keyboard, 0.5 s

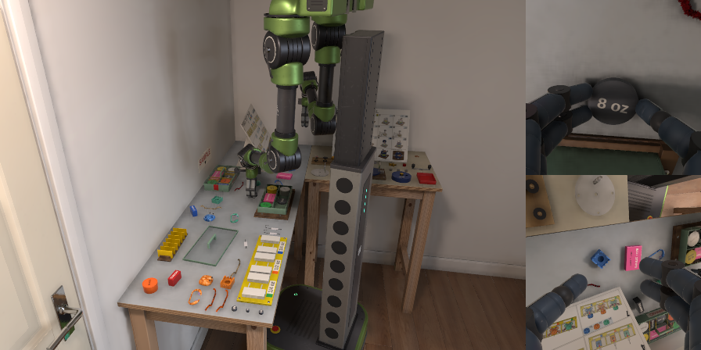R 219 642 2009, -7 94 -34, -18 -35 -92, 48, tips 0 -33 145, 12 32 146, -12 32 147. L -55 876 1681, 0 100 0, 18 0 98, 39, tips 0 29 145, 12 -27 146, -12 -26 146. Base. Camera 893, 0 42 91, 100 1 0

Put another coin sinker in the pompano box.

L> d9 r48 s5 x15 thumb 0 -1 0 index 0 2 0 middle 0 2 -1
